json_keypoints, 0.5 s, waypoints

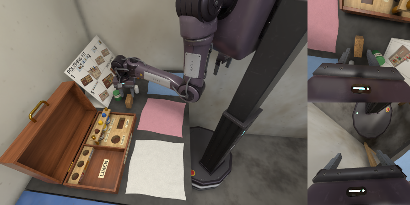R 153 -189 933, 0 0 -100, 0 100 0, 110. L 368 377 903, 0 0 -100, 66 75 0, 51. Base. Camera -237 602 1508, 56 -37 -74, -60 -80 -5
{"right": {"points": [153.0, -189.1, 1053.0, 152.8, -254.0, 932.9, 152.8, -124.0, 933.0]}, "left": {"points": [367.9, 377.8, 1023.3, 391.9, 404.3, 903.3, 345.0, 350.6, 903.3]}, "base": [0.0, 0.0, 0.000]}

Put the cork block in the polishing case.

{"right": {"points": [153.1, -189.0, 1052.9, 152.8, -254.1, 933.0, 152.8, -124.1, 932.9]}, "left": {"points": [367.0, 376.8, 980.6, 389.3, 403.1, 860.7, 344.4, 351.6, 860.5]}, "base": [0.0, 0.0, 0.001]}
